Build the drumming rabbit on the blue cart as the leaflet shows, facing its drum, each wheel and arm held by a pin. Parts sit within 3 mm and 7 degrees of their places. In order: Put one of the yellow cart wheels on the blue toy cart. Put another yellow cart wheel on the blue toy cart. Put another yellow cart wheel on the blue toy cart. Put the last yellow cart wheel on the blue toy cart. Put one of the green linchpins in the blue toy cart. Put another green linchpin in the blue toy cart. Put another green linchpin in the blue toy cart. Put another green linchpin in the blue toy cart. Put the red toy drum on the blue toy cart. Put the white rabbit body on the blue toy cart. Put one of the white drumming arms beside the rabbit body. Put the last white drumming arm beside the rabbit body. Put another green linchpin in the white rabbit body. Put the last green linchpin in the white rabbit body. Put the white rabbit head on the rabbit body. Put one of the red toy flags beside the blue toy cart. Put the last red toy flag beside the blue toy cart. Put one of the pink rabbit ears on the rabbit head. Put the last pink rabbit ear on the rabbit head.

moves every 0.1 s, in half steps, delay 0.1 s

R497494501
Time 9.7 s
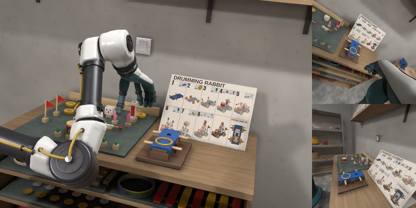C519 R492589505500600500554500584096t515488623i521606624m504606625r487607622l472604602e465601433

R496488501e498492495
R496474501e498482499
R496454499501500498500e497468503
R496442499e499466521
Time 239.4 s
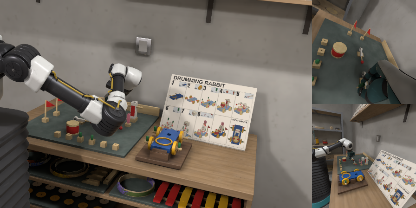C519 R470644631500600498435502576001t515535624i516559625m507544572r490540564l479539558e472612540

R614484507501538496500
R614484502501538496500
R615484494501538498500
R610484488501538498500
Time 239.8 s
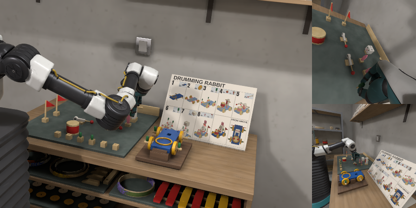C519 R493641633501600498457502590001t515535624i516559625m507544572r490540564l479539558e475606541

R611484480501538496500
R609484475501538496500
R610482467501538496500
R605482461503538499500
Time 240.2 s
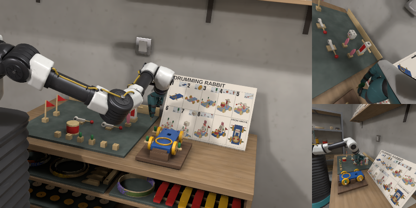C519 R515639629501600498482502598001t515535624i516559625m507544572r490540564l479539558e477601541

R602484453503540499500
R600484446503540499500
R598484439503540499500
R592488437503538499500
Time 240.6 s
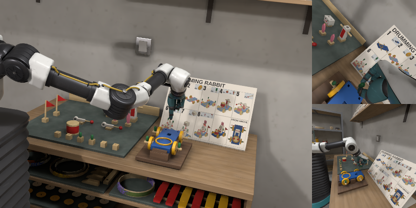C519 R536636620501600499508501600001t515535624i516559625m507544572r490540564l479539558e479595540

R569512450502530501500
R541540468502520501500
R512554485500510500500
R498546495
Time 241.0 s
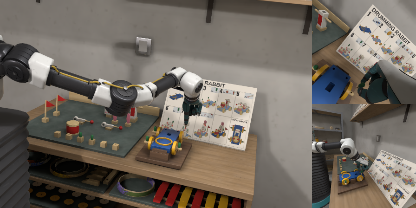C519 R549641612500600501527499596001t515535624i516559625m507544572r490540564l479539558e479596541

R492524499
hold
R492496497501500498500
hold
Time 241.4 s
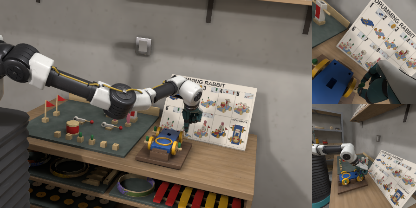C519 R549646612500600500527500596001t515535624i516559625m507544572r490540564l479539558e478597540

hold
hold
R496496499
hold
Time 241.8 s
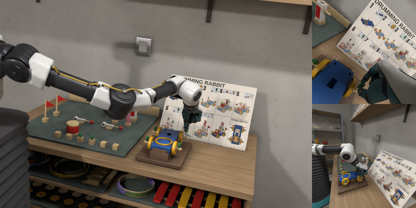C519 R549646611501600501527499596001t515535624i516559625m507544572r490540564l479539558e478597540

R495498496
R494502494500502500500
R494504494
R495502496
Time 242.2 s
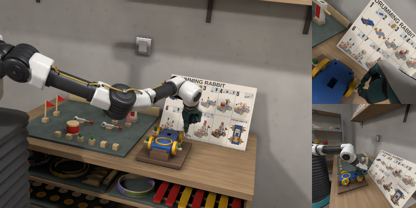C519 R548647611500600500528499596001t515535624i516559625m507544572r490540564l479539558e478597539

R497502497
R498504499
hold
R496500499
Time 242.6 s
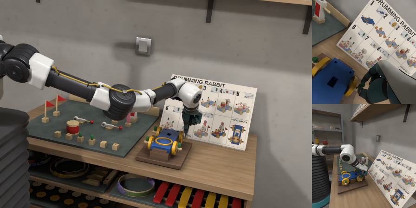C519 R549648611500600500528499596001t515535624i516559625m507544572r490540564l479539558e478598540

hold
hold
hold
hold
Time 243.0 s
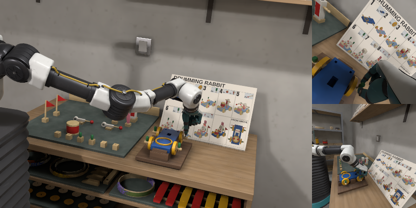C519 R549648611501600500528499596001t515535624i516559625m507544572r490540564l479539558e478598540

R494494498
R491494495
hold
R493494495
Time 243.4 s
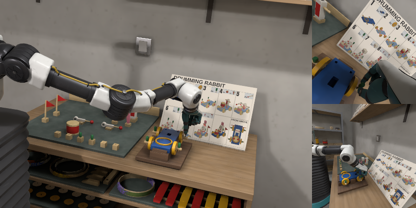C519 R548648611501600500528499596001t515535624i516559625m507544572r490540564l479539558e478598539

hold
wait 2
R495502496497500501500
R495510496
R495516496
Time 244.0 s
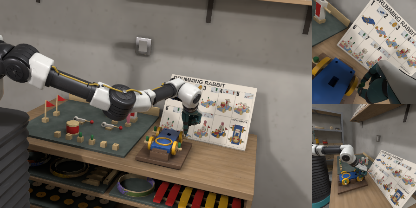C519 R548649611500600500528500596001t515535624i516559625m507544572r490540564l479539558e478598540

R495514496
R495506496
hold
R494496498
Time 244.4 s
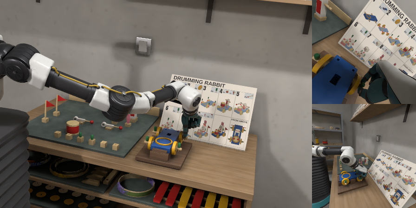C519 R548652610500600499528501596001t515535624i516559625m507544572r490540564l479539558e478599540

hold
hold
Rt500502500i500498500
Rt500501500i500499500
